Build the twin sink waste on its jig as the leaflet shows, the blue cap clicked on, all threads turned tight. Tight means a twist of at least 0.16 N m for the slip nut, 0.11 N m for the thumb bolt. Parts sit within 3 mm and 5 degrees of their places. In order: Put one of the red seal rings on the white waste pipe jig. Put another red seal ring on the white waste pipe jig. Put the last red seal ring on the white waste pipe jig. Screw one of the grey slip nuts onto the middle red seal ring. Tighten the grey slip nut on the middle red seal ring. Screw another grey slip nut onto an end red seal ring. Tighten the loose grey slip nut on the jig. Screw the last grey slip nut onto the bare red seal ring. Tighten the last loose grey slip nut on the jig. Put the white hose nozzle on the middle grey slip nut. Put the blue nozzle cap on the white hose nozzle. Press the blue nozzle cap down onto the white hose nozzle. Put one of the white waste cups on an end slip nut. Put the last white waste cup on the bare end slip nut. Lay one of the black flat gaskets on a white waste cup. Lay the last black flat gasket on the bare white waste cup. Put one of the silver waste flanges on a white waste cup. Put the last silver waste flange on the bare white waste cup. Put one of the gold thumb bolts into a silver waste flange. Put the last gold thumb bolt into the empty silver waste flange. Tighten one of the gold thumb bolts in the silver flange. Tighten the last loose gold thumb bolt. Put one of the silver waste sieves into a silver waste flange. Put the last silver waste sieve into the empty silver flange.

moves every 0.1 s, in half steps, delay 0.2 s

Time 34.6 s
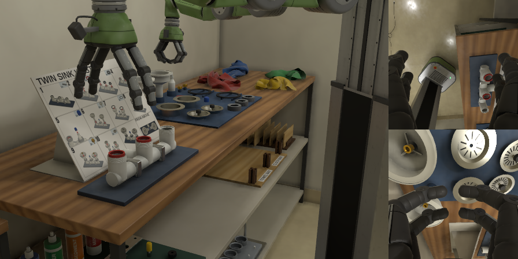C518 R479576710494599487590500456014t518485630i518515630m482515630r482485631e536516663 L467548459500600500417500556126t518574647i518426647m482426647r482574647e537499492

B471462501
B476469500
B483478500
B491488500
hold
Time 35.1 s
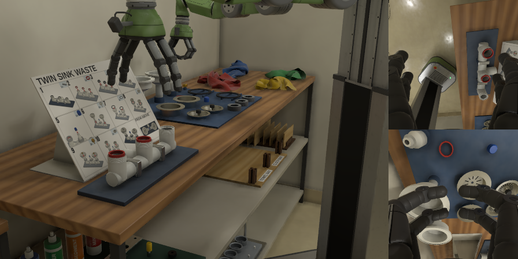C518 R488576735494599487590500456014t518485630i518515630m482515630r482485631e544516685 L476548484500600500417500556126t518574647i518426647m482426647r482574647e546499515

R499496490
hold
hold
hold
hold
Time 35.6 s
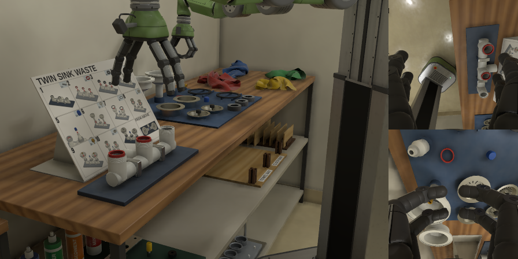C518 R488575735494599488590500456014t518485630i518515630m482515630r482485631e544516686 L476549484500600501417500556126t518574647i518426647m482426647r482574647e546499515

hold
hold
hold
hold
R503500497 L504502499
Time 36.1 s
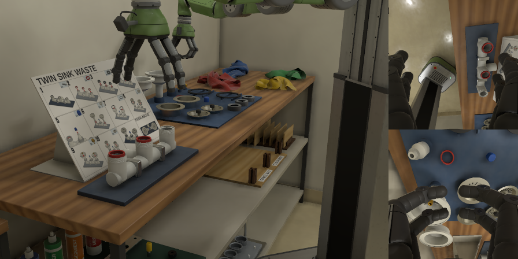C518 R488576737494599487590500456014t518485630i518515630m482515630r482485631e544516687 L477548486500600500417500556126t518574647i518426647m482426647r482574647e546499516

R504512501e498514501 L504512501e498514501
R505530503e498530501 L505528503e498530501
R503544501e498542501 L504542501e497540499
R501550497e498546501 L502550499e497546499
R501550496e497548499 L501552497e497548499
